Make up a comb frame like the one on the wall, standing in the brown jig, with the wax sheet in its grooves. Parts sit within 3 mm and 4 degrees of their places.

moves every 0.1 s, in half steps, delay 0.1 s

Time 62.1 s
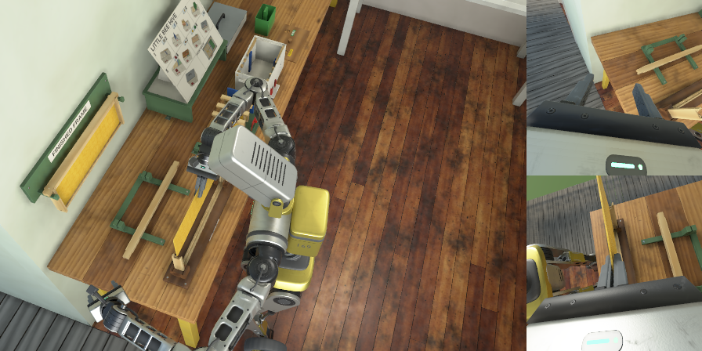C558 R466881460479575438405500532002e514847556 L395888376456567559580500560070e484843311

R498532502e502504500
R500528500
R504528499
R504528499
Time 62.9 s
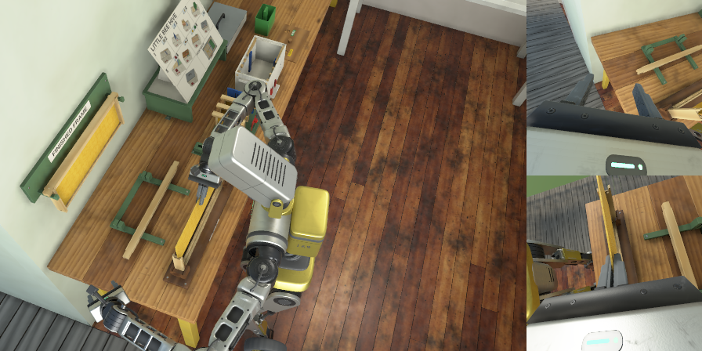C558 R466895460479575438405500532002e515851556 L395888376456567559580500560070e484843311

R498556500
R500560500
R500558502
R500546502
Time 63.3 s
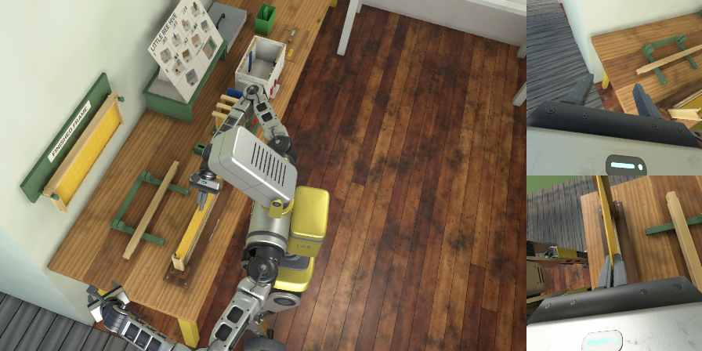C558 R466907460479575438405501532002e514856555 L395888376456567559580500560070e484843311

R500534500
R500522500
R500514500
hold
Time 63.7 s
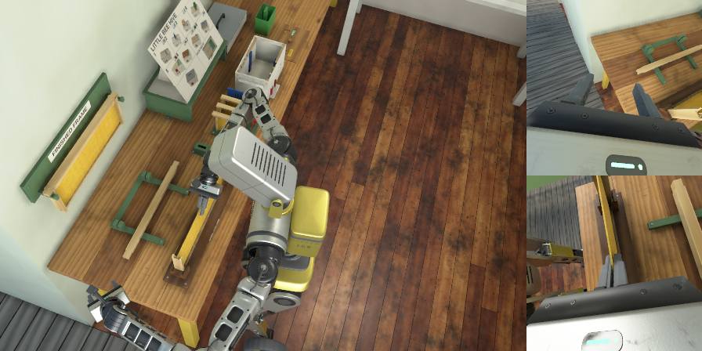C558 R466915460479575438405500532002e514859555 L395888376456567559580500560070e484843311

hold
hold
R500500500
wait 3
R500500500500500500524
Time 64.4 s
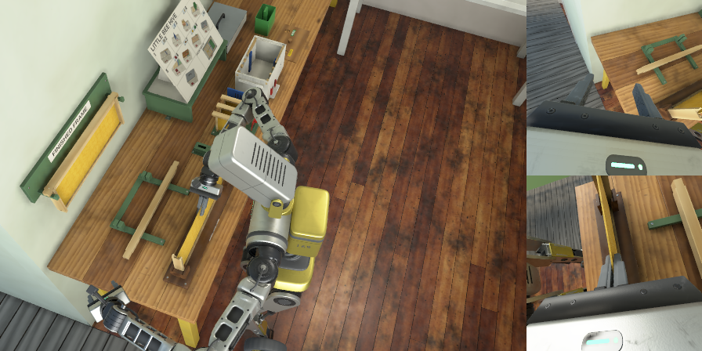C558 R466915460479575438405500532002e514859555 L395888376456567559580500560070e484843311

hold
hold
hold
R500488502
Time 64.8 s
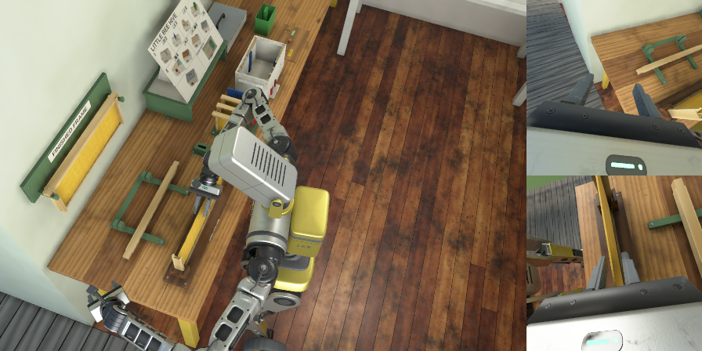C558 R466915460479575438405500532026e514859555 L395888376456567559580500560070e484843311

R504460510
R501432518
R490416526
R470426529500500500514
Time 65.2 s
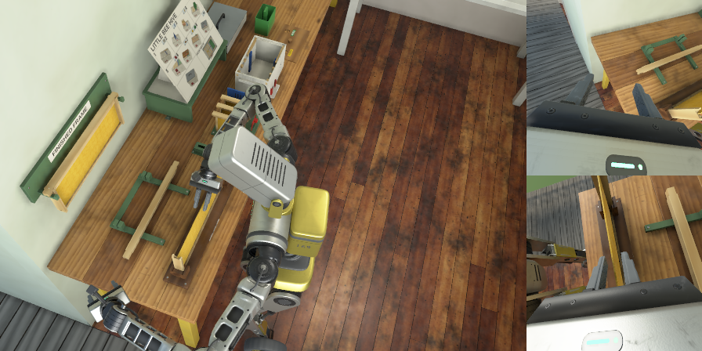C558 R466905463479575438405500532026e517856556 L395888376456567559580500560070e484843311

R436462532
R410498532500500500522
R400514532
R398520532500500500507e448508480
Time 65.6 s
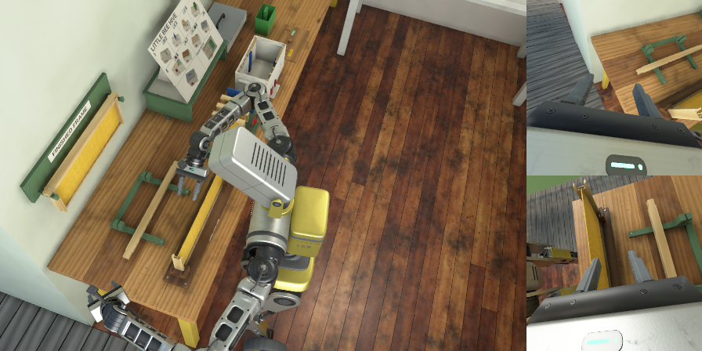C558 R448899470479575438405500532049e512854555 L395888376456567559580500560070e484843311

R400524532
R405534529
R415552528
R425568526
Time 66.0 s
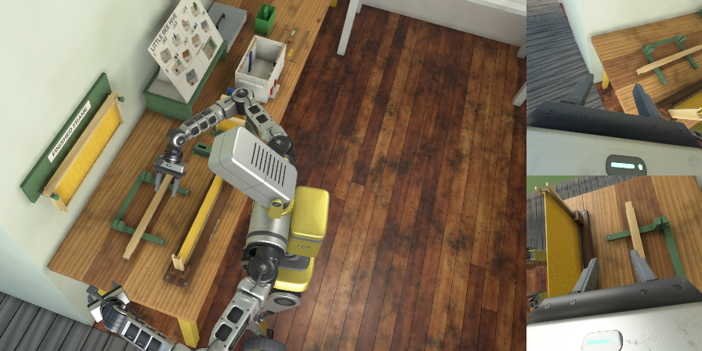C558 R430904476480575437405501532056e503856550 L395888376456567559580500560070e484843311

R441584522
R456592515
R467588511
R475568510
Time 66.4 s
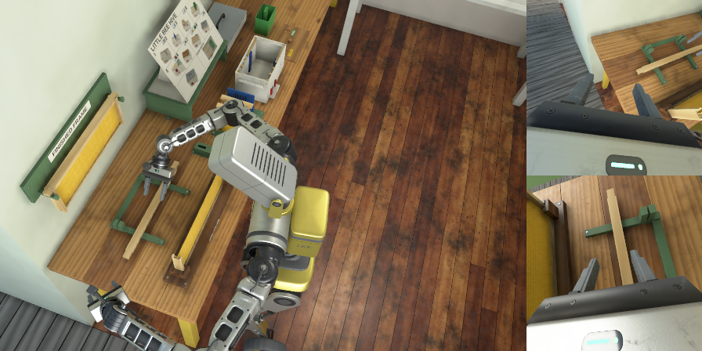C558 R418922479479575437405501532056e495864543 L395888376456567559580500560070e484843311

R487538506
R494514503
hold
hold
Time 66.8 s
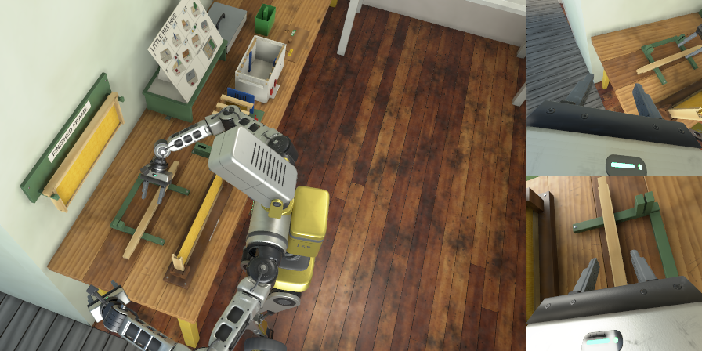C558 R416929480479575438405500532056e493869539 L395888376455567559580500560070e484843311

R499524496502500500492
R497548492502500500488
R496560488500500500500
R496554490
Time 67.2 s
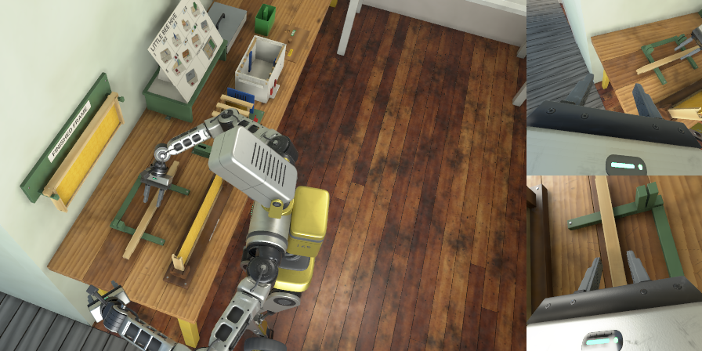C558 R415937479479576438405500532044e491873536 L395888376456567559580500560070e484843311

R499536494
R500516498
hold
hold
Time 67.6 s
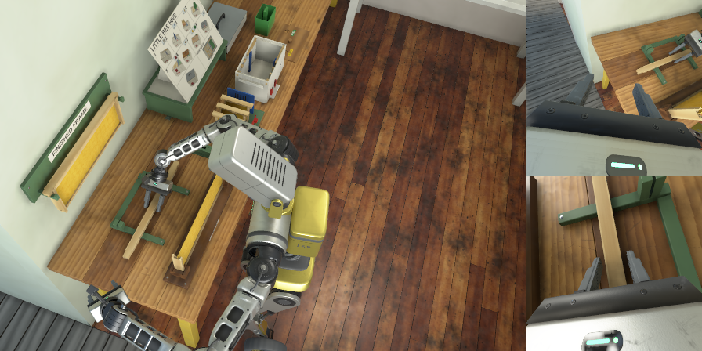C558 R415942478479576438405500532044e491876534 L395888376456567559580500560070e484843311

R500500500500500500460
R500500500500500500460
R500500500500500500466
hold
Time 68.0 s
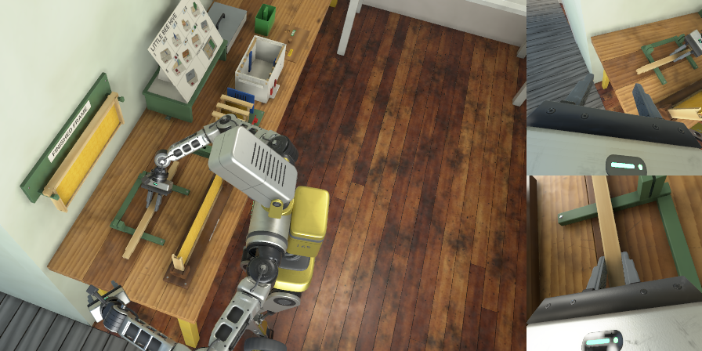C558 R415942478479576438405500532026e491876534 L395888376456567559580500560070e484843311

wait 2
R500468500
R500432500
R504406499
R512402496
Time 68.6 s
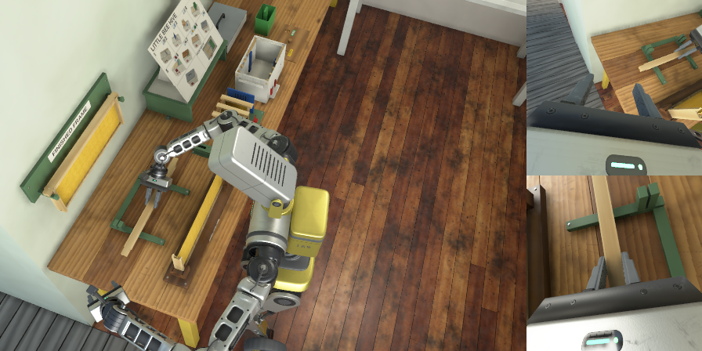C558 R415933478479576438405500532026e491872537 L395888376456567559580500560070e484843311

R525402490e516446534
R540408486
R558418481
R571430475
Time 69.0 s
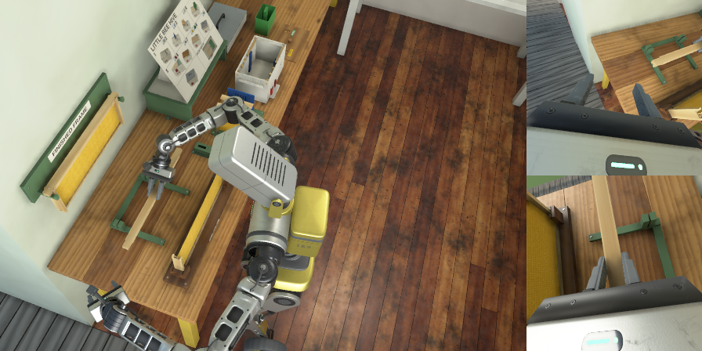C558 R424911475478576438405500533026e497859546 L395888376456567559580500560070e484843311

R578438471
R582446471
R588456470
R592466467
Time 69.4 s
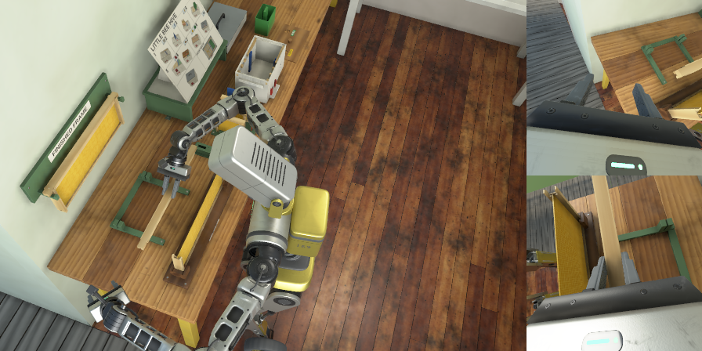C558 R439900470478576438405500533026e504855551 L395888376456567559580500560070e484843311

R594482465
R594498465
R584514470
R567524477
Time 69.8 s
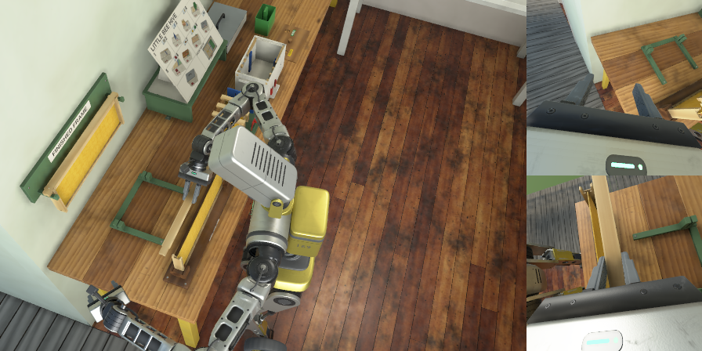C558 R459897463478576438405500533026e512852555 L395888376456567559580500560070e484843311

R538520486
R515510494
R504504499
hold
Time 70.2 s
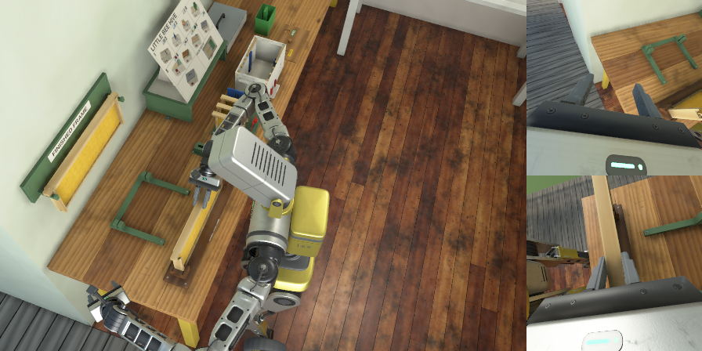C558 R466901461479576438405500532026e516854556 L395888376456567559580500560070e484843311

hold
hold
R500506500e498496500
R500514500e498498500
R500516500
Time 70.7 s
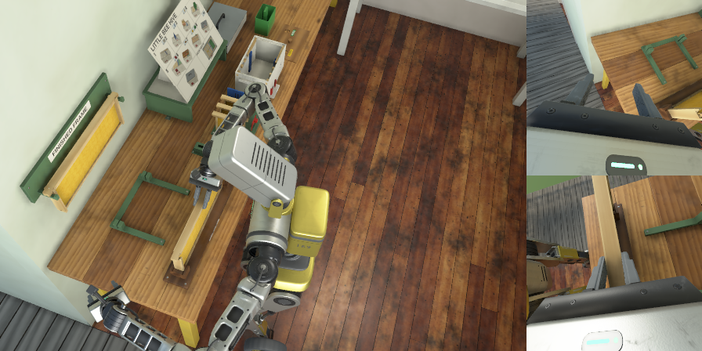C558 R466901461479576438405500532026e516854556 L395888376456567559580500560070e484843311

R502516500
R500516500
R500514500
R500510500
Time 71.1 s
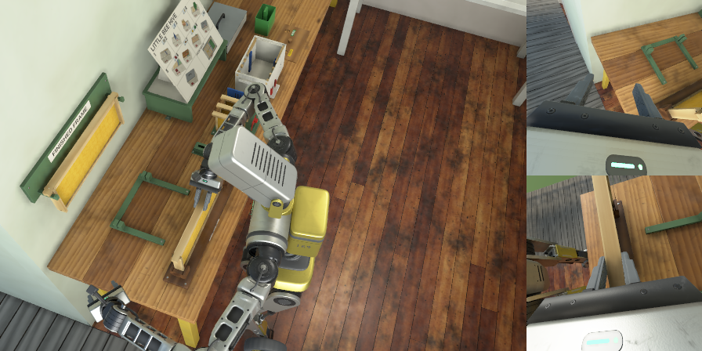C558 R466905461479576438405500532026e515854556 L395888376456567559580500560070e484843311

R500506500
hold
R500504500
hold
hold
R500500500
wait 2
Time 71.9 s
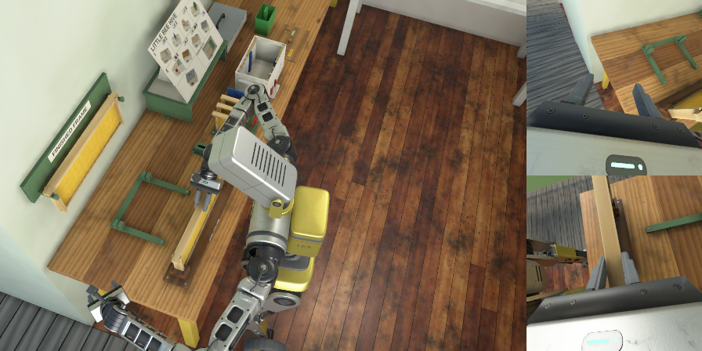C558 R466906461479576438405500532026e515855556 L395888376456567559580500560070e484843311

hold
R500500500500500500523
hold
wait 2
R500488502
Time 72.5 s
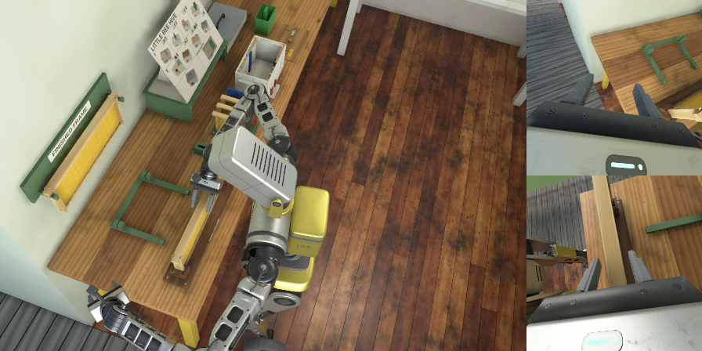C558 R466906461479576438405500532049e515855556 L395888376456567559580500560070e484843311

R504462510
R503434516
R498416525
R485414533
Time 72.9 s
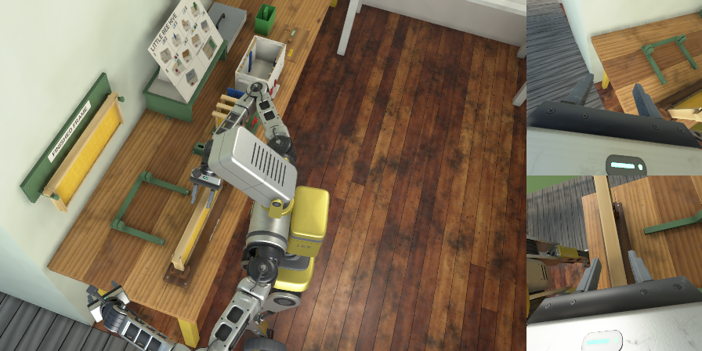C558 R467899463479575438405500532049e518852557 L395888376456567559580500560070e484843311

R461430545
R437450552
R426462556
R426470554
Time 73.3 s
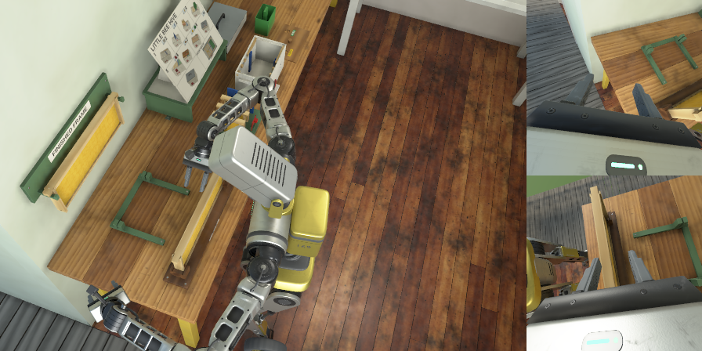C558 R459883472479576438405500532049e520847558 L395888376456567559580500560070e484843311

R435476549
R453484536
R477492518
R492498503
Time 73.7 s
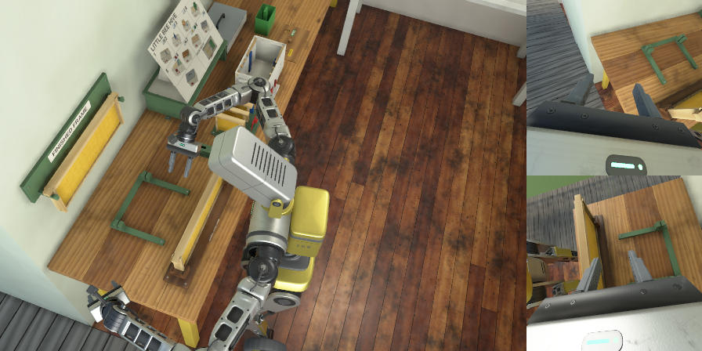C558 R445878482479575438405500532049e516847557 L395888376456567559580500560070e484843311

hold
hold
hold
hold
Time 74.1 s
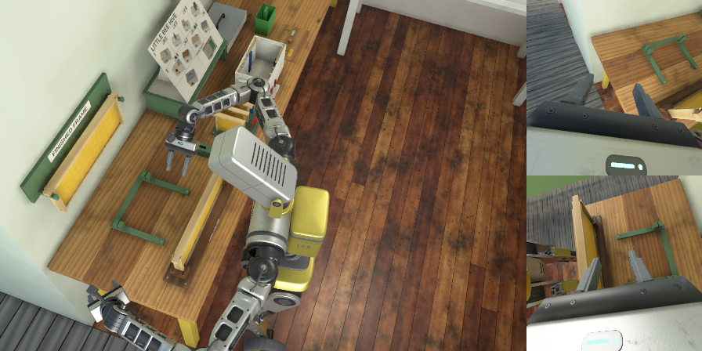C558 R444878482479575438405500532049e515847557 L395888376456567559580500560070e484843311

hold
hold
hold
hold
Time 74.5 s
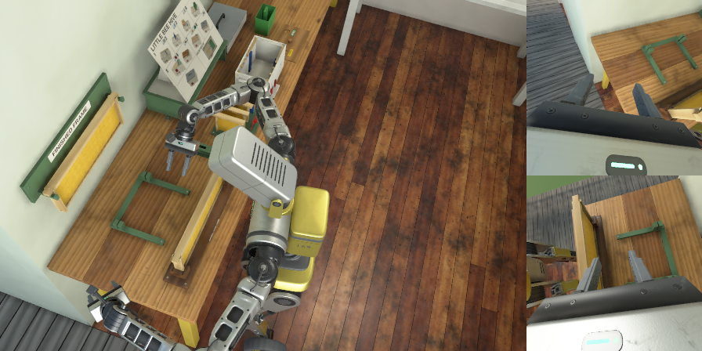C558 R444878482479576438405500532049e515847557 L395888376456567559580500560070e484843311

hold
hold
hold
hold
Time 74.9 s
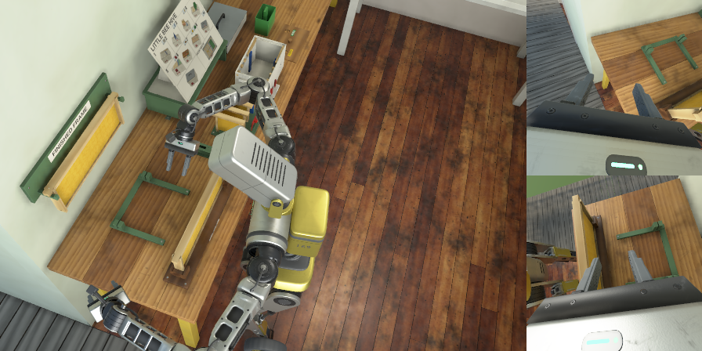C558 R444878482479576438405500532049e515847557 L395888376456567559580500560070e484843311

done
